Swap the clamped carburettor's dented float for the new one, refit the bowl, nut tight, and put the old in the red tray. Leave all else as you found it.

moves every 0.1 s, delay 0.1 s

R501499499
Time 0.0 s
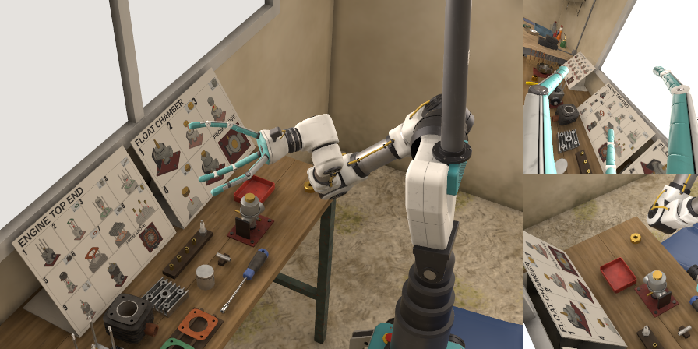C540 R463783594406507466466500594175t500404700i583548700m417548700e546855663

R502502504501500499500t500506500i495497500m505497500
R504507512502500496500t500512500i490494500m510494500
R507512521505500491500t500512500i490494500m510494500
R509515527507500485500t500511500i491495500m509495500e493486521
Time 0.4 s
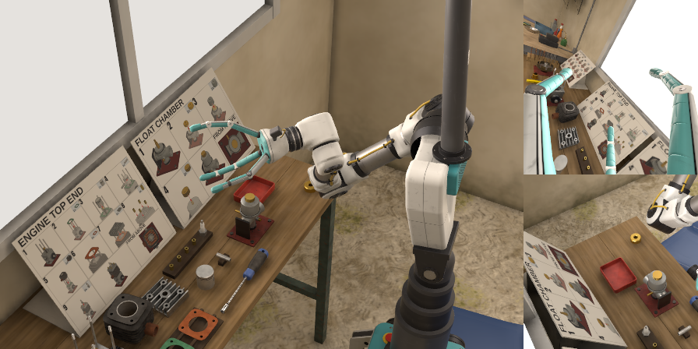C540 R464785597406511467466499594157t500415700i573542700m427542700e546855665

R511516529510499481500t500511500i490495500m510495500
R512517529511499479500t500511500i491495500m509495500
R513517529511499478500t500510500i491495500m509495500
R513517528511499477500i493496501m507496501e484471517
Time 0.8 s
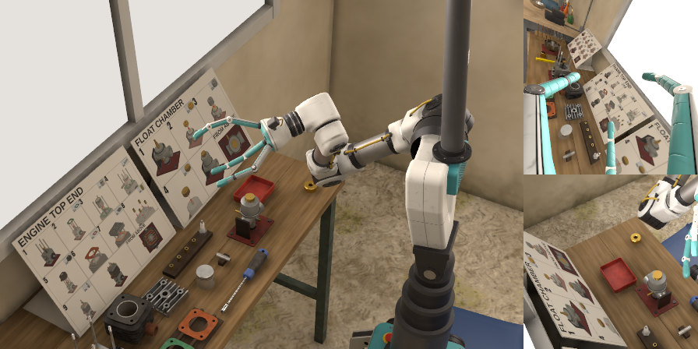C540 R468793608412535468465496594130t500429700i562536700m438536700e542848671

R513516528511498477500t500520500i474485500m526485500e486465529
R512516528511498477500t500501500i499499500m501499500e489458541
R512517529511498477500t500512500i486491499m514491499e493455548
R511517529511498477500t500490500i513507499m487507499e498454549
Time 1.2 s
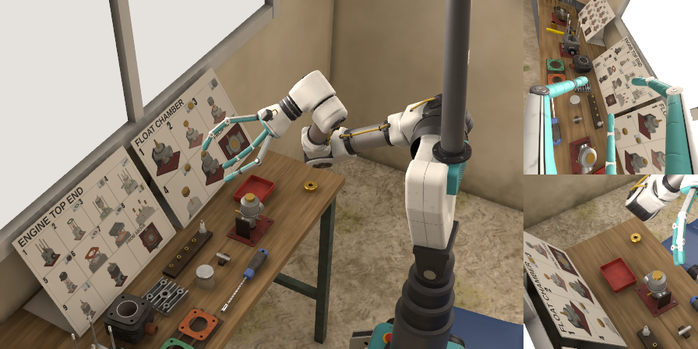C540 R472801618425560473462494592105t500439700i550529701m450529701e538835682

R511518528511498477500e502454548
R511518528511498477500e506453546
R511519527510497477500t500498499e508453543
R511519527510497476500e510454540
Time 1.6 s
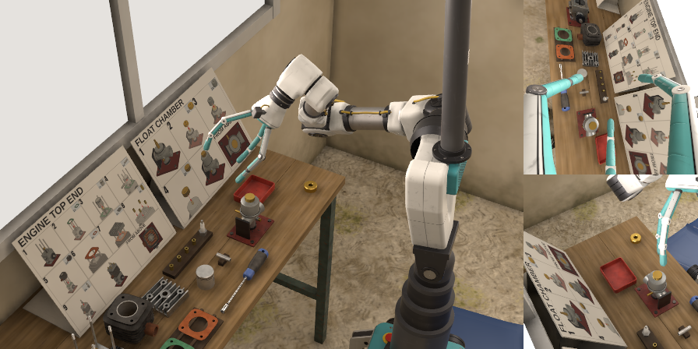C540 R477808628444580480458492590122t500432700i558533700m442533700e539820698

R511519527509497476500e512454537
R510519527509497477500e512454532
R510520527509497477500e513456528
R510521527509497477500e512457522
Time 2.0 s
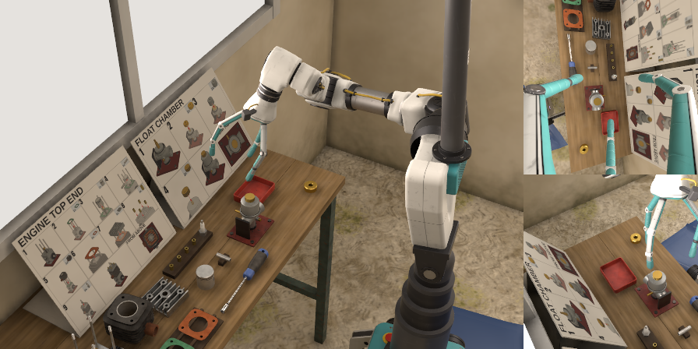C540 R482816638467594489453494588122t500433699i559533700m441533700e542804709

R510521527508497477500e511459518
R510522527508497477500e509461513
R510522526507498481500e510468512
R509520524505498486500e512475513
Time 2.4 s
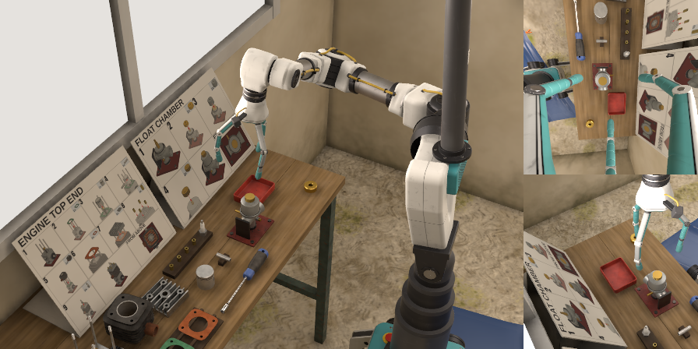C540 R486825649493600498449499586122t500433699i559533700m441533700e545791713

R508515517503499492500e512483512
R506509510e510488510
R503504503e507492506
Re504495503
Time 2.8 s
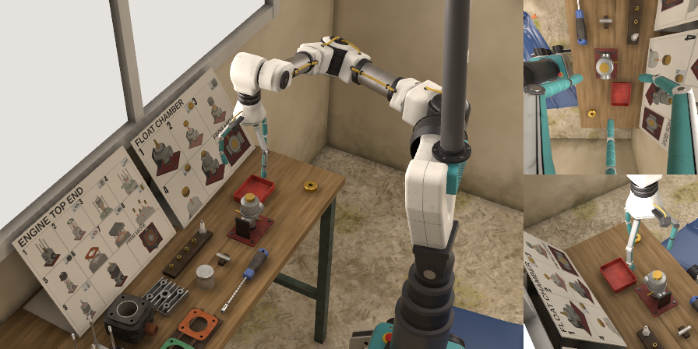C540 R489829654500600500448500586122t500433699i559533700m441533700e548785716

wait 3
R500499499
hold
R501498498
hold
hold
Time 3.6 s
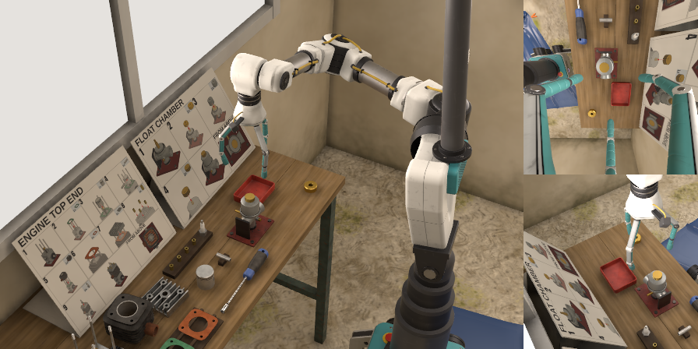C540 R489829654500600500448500586122t500433699i559533700m441533700e549785717

hold
R500499497t500501500
R500504493500503500500t500507500i495497500m505497500e500496500
R499511488500507500500t500512500i490495500m510495500e500490499
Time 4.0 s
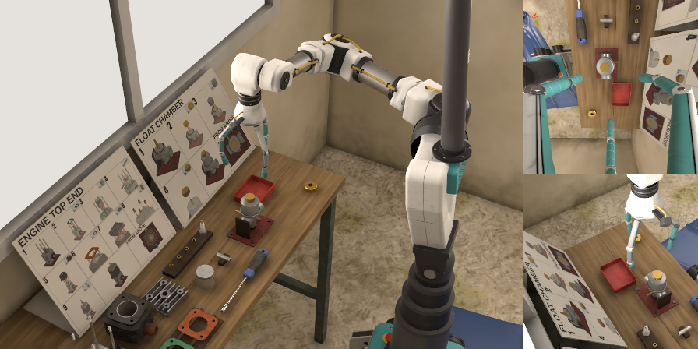C540 R489829653500600500449500586119t500435699i558533700m442533700e548784716

R499521481500513500500t500513500i490494500m510494500e499483497
R498529477500518500500t500513500i490494500m510494500e496490495
R498535475500521500500t500512500i490494500m510494500e493501493
R498538477500523500500t500512500i490494500m510494500
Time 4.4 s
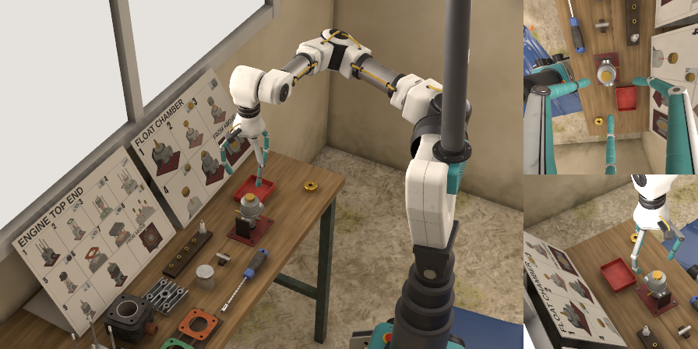C540 R488838646501600500465500594086t500453699i544525700m456525700e547780714

R498536482500522501500t500512500i489494500m511494500
R500531488500519501500t500512500i489494500m511494500
R500523493500514501500t500512500i489494500m511494500
R501514496500509500500t500505500i490494500m510494500
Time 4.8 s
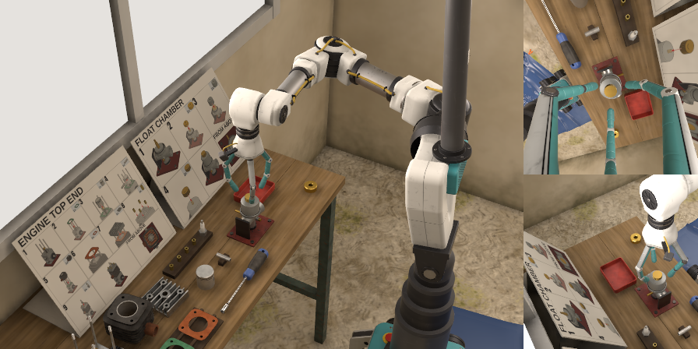C540 R488849642500600500487500599055t500469699i530517700m470517700e545785713

R501507498t500504500i495497500m505498500
R500503498500502500500
R500501499t500510498i490494497m510494497
Rt500501500i499499500m501499500
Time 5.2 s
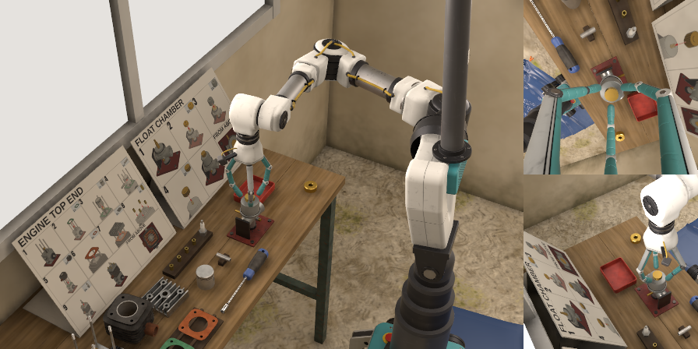C540 R488851642500600500491500600040t500474699i523513699m477514699e545786713

Rt500498501
hold
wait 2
Rt500506500i495497500m505497500
R501499500500499500500t500512500i490495500m510494500
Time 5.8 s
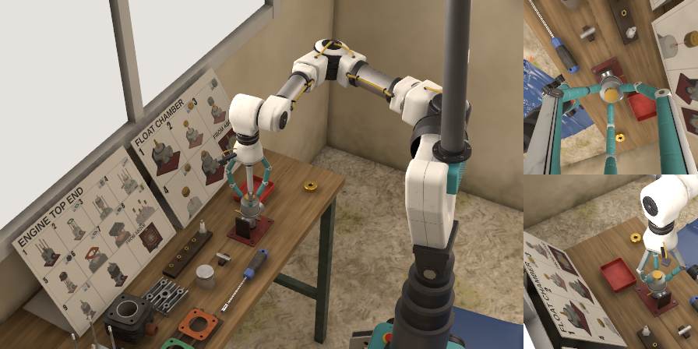C540 R488851642500600500491500600042t500473700i524513700m476514700e545787713

R501499500500498500500t500507500i494497500m506496500
R501499499500497500500t500507498i491495498m509495498
R501499499500497500500t500515495i482490493m518490493
R501499499500494500500t500523491i472484487m528484487
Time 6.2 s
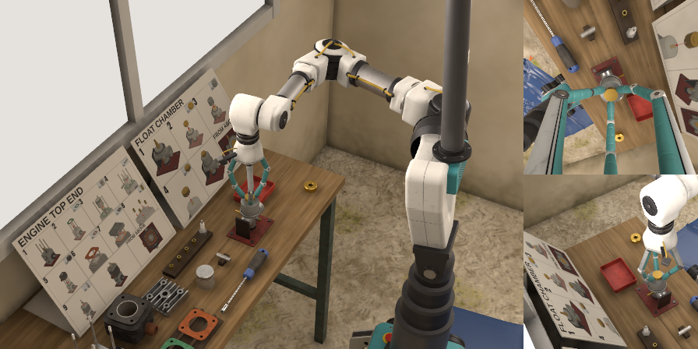C540 R488851642500600500489500599024t500482699i516509699m484509699e545787713

R501498499500476500500t500523491i471483487m528484487
R500498499500456500500
R500498499500440500500t500521492e501502502
R501498499500434500500
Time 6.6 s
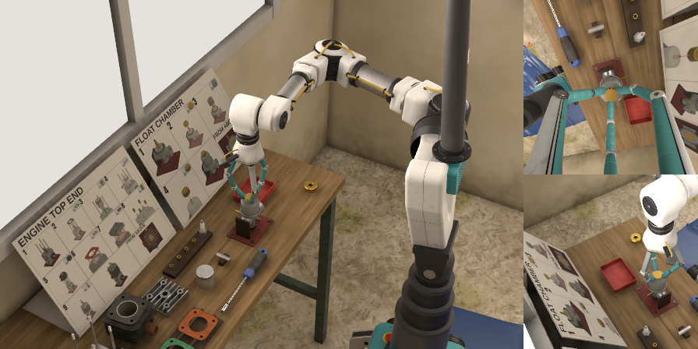C540 R488852642501600500459500591021t500484698i515509699m485508699e545788713

R501498499500432500500i473482487
R501498499500432500500
R500498499500431500500e501503501
R500498499500431500500
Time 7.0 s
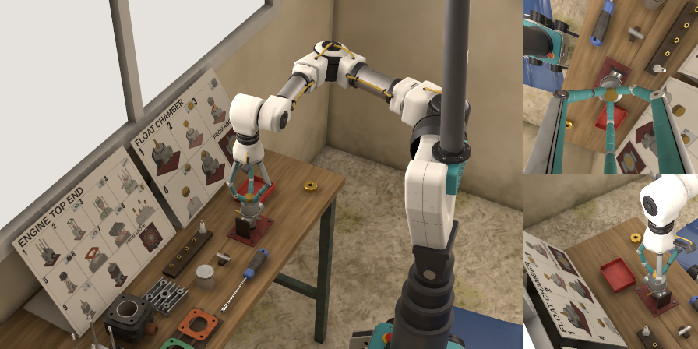C540 R488852642500600500407500537021t500484698i514509699m484508699e545789713

R500498499500431500500i474482487m529486487
R500498498500432500500
R500498498500432500500e500502500
R500498498500431500500
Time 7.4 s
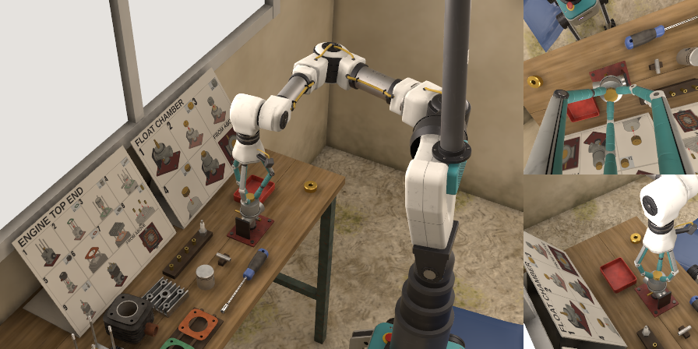C540 R488852642500600500408500460021t500484698i515509699m485508699e545790713

R500498498500431500500
R500498498500431500500
R501498498500431500500
R501498498500431500500e501501501
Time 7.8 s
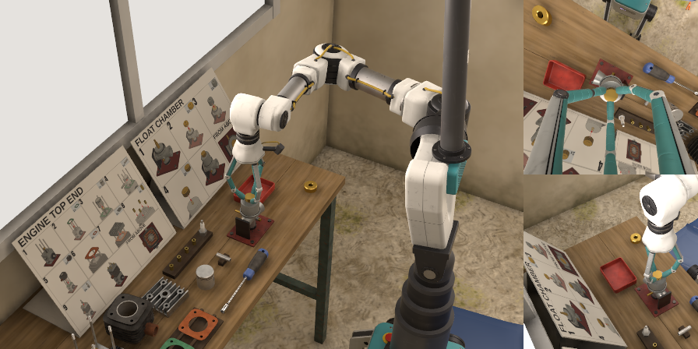C540 R488851642500600500464500407021t500484698i515509699m485508699e545791713

R501498498500431500500
R501498498500431500500
R501498498500431500500
R501498498500431500500i474481487m529487487
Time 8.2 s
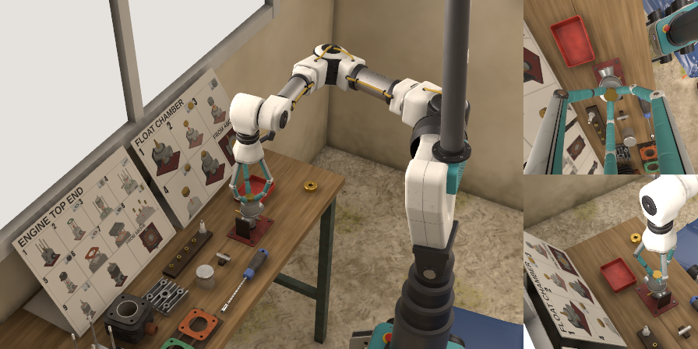C540 R487851642500600500541500409021t500484698i515509699m485508699e545791713

R501498498500431500500e500501500
R501498498500431500500
R501498498500432501500
R501498498500432501500
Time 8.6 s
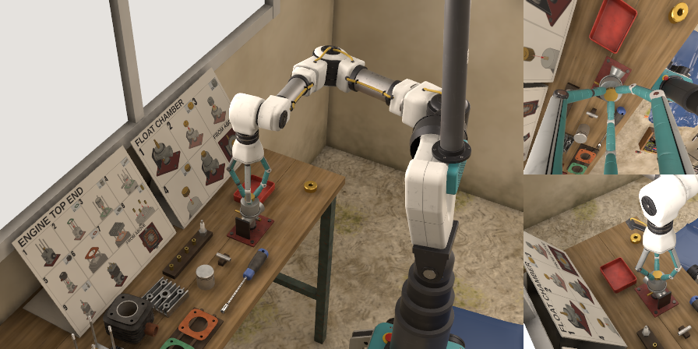C540 R487851642500600500594499465021t500483698i516508699m486509698e544792713

R501498498500431501500
R501498499500431500500i472483487m527485488e501500501
R501498499500431500500
R501498499500435500500
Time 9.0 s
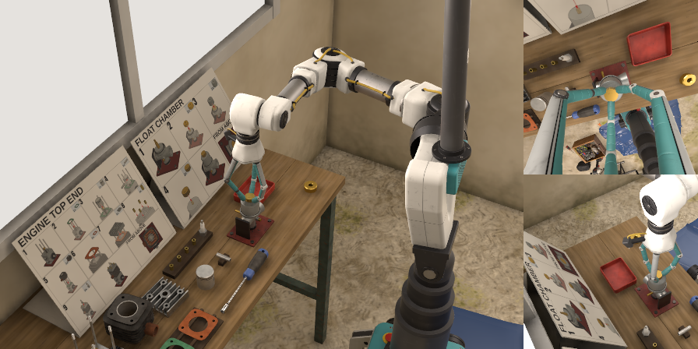C540 R487851642500600500591500542021t500484698i516508699m486509699e544792712

R501498499500453500500
hold
hold
hold
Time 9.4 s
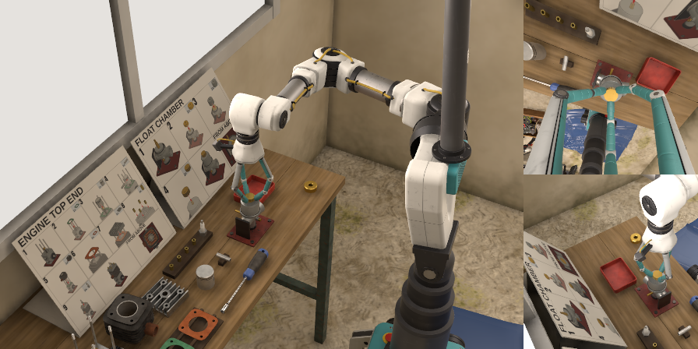C540 R488851642500600500559500580021t500484698i515508699m485509699e544793712

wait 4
R501497499
hold
hold
R502497499500501500500t500511497i486491495m514492495
R502497499500506500500t500501500i500500501m500500501
R501498499501525500500t500499500i501500500m499501500
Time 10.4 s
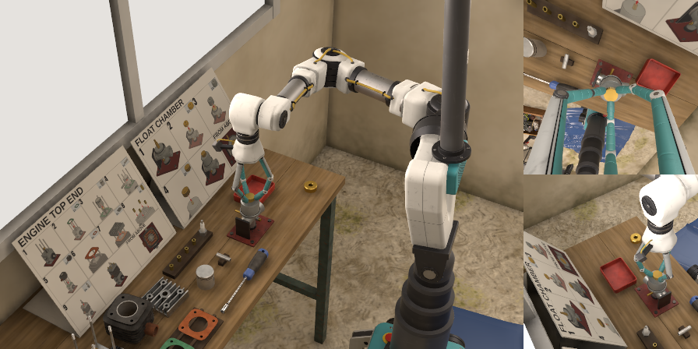C540 R488851642500600500560500580022t500483699i516508699m485508699e544793713

R501498499501547500500t500499499i501501499
R501499498501563500500t500499499i501501499m499501499e501497501
R501499499500569500500t500499500i501502500m498501500
R501499499500571500500t500495500i504503500m495502500
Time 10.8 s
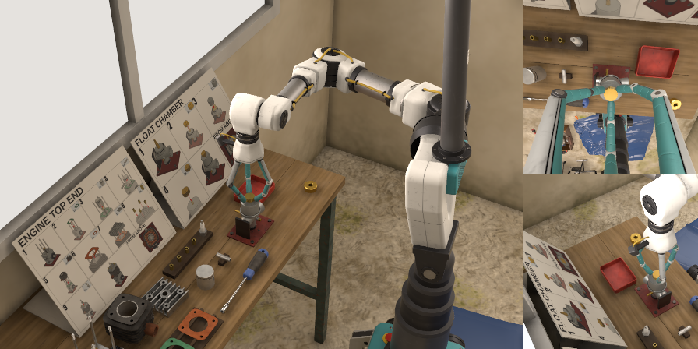C540 R488851642500600500592500540027t500480698i518509699m483510699e544792713

R500499499500572500500t500494501
R500499499500572500500m497502500e501498501
R500499498501572500500t500499501
R501499498501572500500
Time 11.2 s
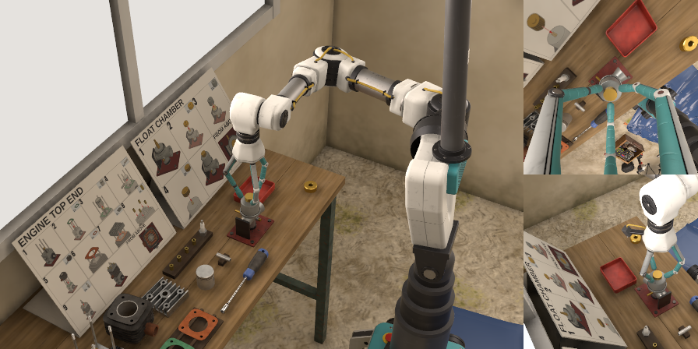C540 R488851642500600499592500460037t500474699i522512699m479512699e545791713

R501499498501572500500m499500501
R501499499500572500500i500501501e501497502
R501499499500572500500
R500499499500572500500
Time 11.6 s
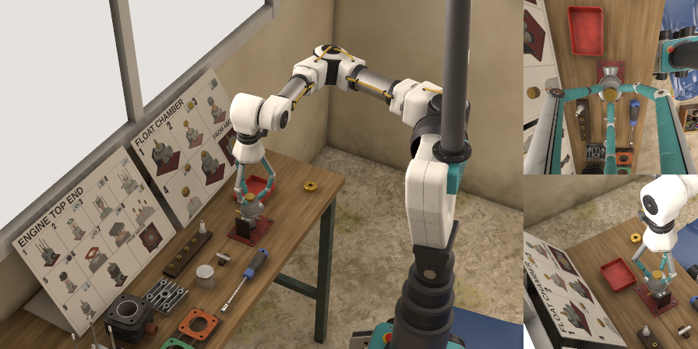C540 R488851642500600500533500406038t500475700i522513700m478513700e545790713

R500499499500572500500
R500498499500572500500
R501498499500572500500e501496500
R501499499500571500500
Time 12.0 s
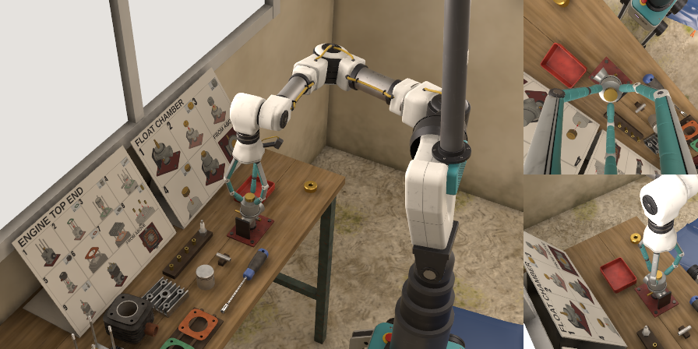C540 R488851642500600500453500412038t500475700i522513700m478513700e545790713

R501499498500571500500
R500499498500572500500
R500499499500572500500e501497501
R500499499500572500500
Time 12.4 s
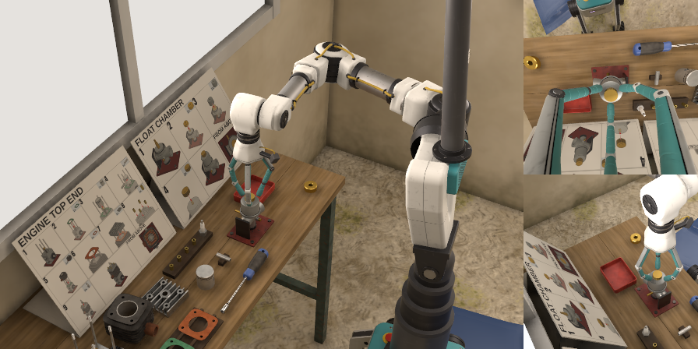C540 R488851642500600500403500475038t500475700i522513700m478513700e545789713

R501499499500572500500
R501499499500572500500
R501499499500572500500e501496501
R501499498500572500500
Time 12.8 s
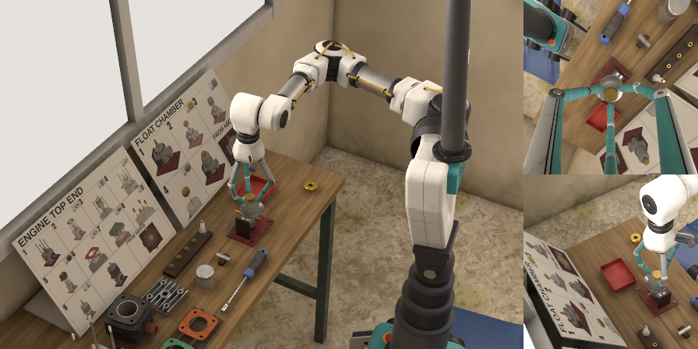C540 R488851642500600500416500554038t500475700i522513700m478513700e545788713

R501499498500572500500
R501499498500572500500
R500499499501568500500e501495501
R500499499501549500500
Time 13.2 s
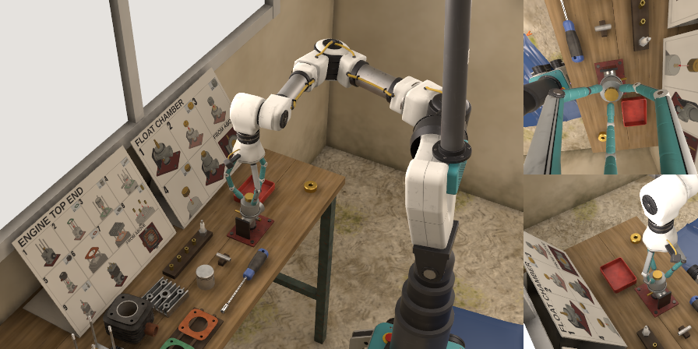C540 R488851642500600500483501599038t500475700i522513700m478513700e545786713

hold
hold
hold
hold
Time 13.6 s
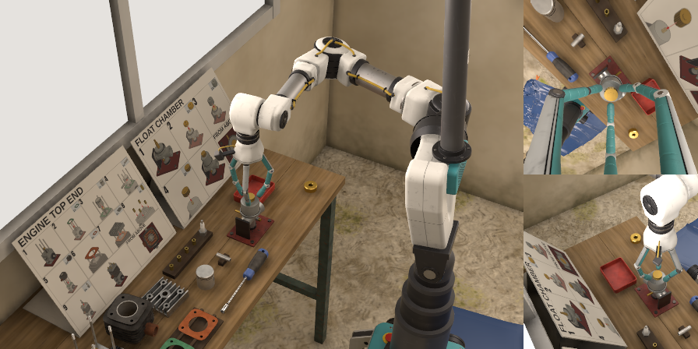C540 R488851642500600500515500599038t500475700i522513700m478513700e545785713

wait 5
Rt500506500i495497500m505497500
R501499498500499500500
R501499498500498500500t500506500i495497500m505497500
R501499498500497500500t500505500i495497500m505497500
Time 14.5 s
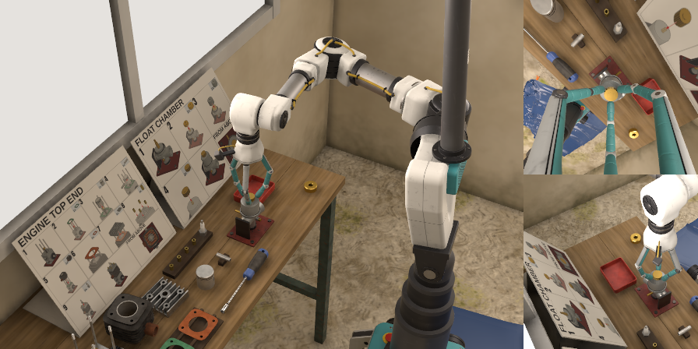C540 R488851642500600500514500599027t500481700i518510700m483510700e545785713

R500499499500497500500t500504498i495497498m505498498
R500499499500494500500t500508497i489493496m510494496
R500499499500476500500t500511496i484490494m515492494
R501499499500454500500m514492495
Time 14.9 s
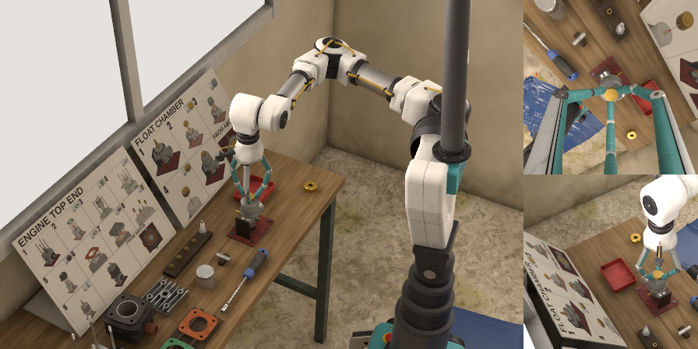C540 R488851642500600500505500600023t500483699i515510700m484508699e545786713

R501499499500438500500i487491495
R501499498500431500500m515494495e500504500
R501499498500429500500i487490495
R501498498500428500500
